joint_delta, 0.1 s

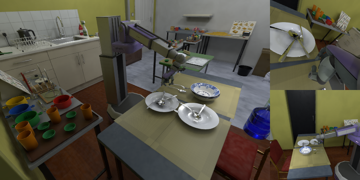R joints 20 74 157 -32 -89 131, 571 -305 56, 12 -8 -99, -80 -60 -5, 5, tips 18 30 104, 18 65 105, 7 36 86, -9 31 78, -19 32 70. Torso joints 693. Base. Camera 777 -1251 609, -40 75 -53, 89 46 -3

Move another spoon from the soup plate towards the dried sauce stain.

R525511525526446550499t500500500i500500500m500500500r500500500l501500500 B500500500
